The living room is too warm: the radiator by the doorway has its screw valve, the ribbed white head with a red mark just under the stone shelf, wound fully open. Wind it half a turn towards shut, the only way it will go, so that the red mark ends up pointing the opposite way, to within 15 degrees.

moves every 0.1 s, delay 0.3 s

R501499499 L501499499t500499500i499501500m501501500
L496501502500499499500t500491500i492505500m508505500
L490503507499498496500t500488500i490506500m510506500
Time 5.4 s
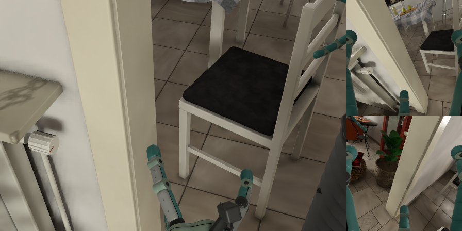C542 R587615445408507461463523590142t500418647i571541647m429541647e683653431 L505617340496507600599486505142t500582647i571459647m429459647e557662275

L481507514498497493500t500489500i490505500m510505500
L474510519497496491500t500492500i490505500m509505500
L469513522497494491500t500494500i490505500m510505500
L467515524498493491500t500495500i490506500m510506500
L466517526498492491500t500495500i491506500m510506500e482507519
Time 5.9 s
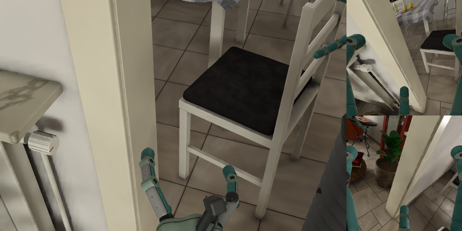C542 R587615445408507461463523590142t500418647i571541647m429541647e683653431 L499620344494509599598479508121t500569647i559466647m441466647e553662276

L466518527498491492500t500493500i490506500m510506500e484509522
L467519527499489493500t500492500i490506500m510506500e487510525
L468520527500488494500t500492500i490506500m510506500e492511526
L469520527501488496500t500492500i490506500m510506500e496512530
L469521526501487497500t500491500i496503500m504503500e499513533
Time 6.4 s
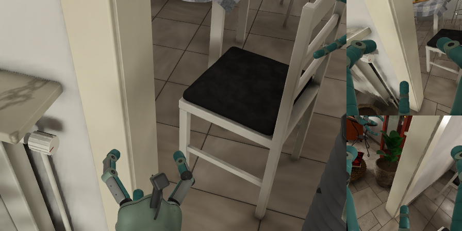C542 R587615445408507461463523590142t500418647i571541647m429541647e683653431 L485627355485514598593468519095t500560647i546474647m454474647e546664282

L470522526502486498500t500491500i496502500m504502500e502514537
L470523526503486499500t500489500e506515540
L470523526504485500500t500497499i493504498m507504498e509515544
L470524525505485502500t500488497i481511494m519511494e511514547
L471524525505485503500t500496499i496502499m504502499e513512550
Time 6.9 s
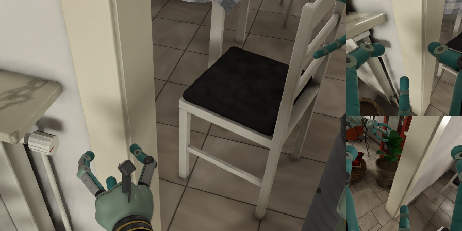C542 R587615445408507461463523590142t500418647i571541647m429541647e683653431 L468638368465512593585462537069t500545647i536479647m464479647e545671299

L471525525506485503500t500498500i505497501m495497501e513510552
L472524525507486503500e513506554
L472525525508486503500t500502501
L474524525508487503500
L476523524508488502500
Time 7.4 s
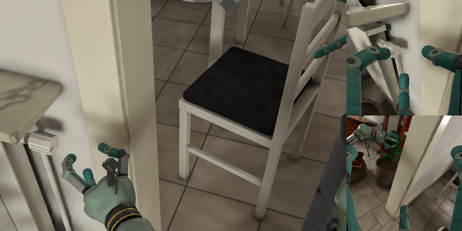C542 R587615445408507461463523590142t500418647i571541647m429541647e683653431 L454649380445503583576460552059t500539646i532482646m468482646e550676321

L479520520508490501500
L482517517508492501500
L485513513506494500500
L489509510505496500500
L493505505
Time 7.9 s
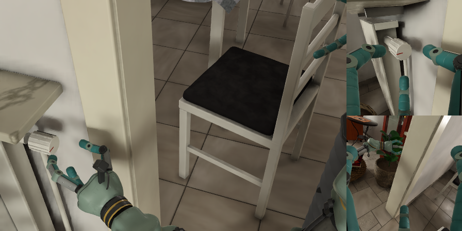C542 R587615445408507461463523590142t500418647i571541647m429541647e683653431 L443659390432491573568456558064t500540646i534480646m466480646e552675339

Le499498509
hold
hold
L501498500
hold
